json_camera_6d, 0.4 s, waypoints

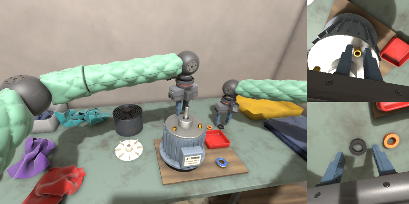R 391 111 847, 0 86 51, -99 7 -12, 52. L 118 41 638, 0 86 50, 90 -22 38, 21. Camera 568, 0 -86 -50
{"right": {"position": [0.391, 0.111, 0.847], "rotation": [0.142, 0.503, -0.853, -0.990, 0.074, -0.121], "gripper": 0.052}, "left": {"position": [0.118, 0.041, 0.638], "rotation": [-0.441, -0.452, 0.775, 0.897, -0.220, 0.383], "gripper": 0.021}}

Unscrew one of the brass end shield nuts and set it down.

{"right": {"position": [0.390, 0.111, 0.847], "rotation": [0.142, 0.502, -0.853, -0.990, 0.075, -0.121], "gripper": 0.052}, "left": {"position": [0.118, 0.043, 0.639], "rotation": [0.427, -0.454, 0.782, 0.904, 0.215, -0.369], "gripper": 0.021}}
